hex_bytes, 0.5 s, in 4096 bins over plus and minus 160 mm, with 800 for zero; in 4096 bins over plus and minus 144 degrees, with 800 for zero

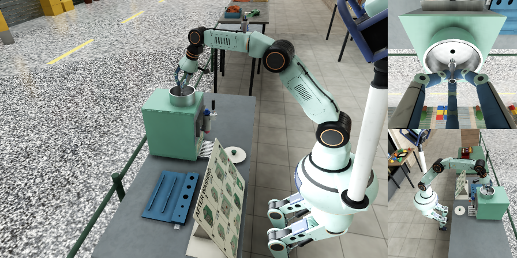R -80 556 1127, -36 93 8, -65 -19 -73, 10, tips 0 -12 146, 11 6 146, -12 7 145. Base. Camera 1714, -2 59 80, 100 4 0

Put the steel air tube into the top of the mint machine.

8267E6876800800800FFF800800800800800800800800800800800800
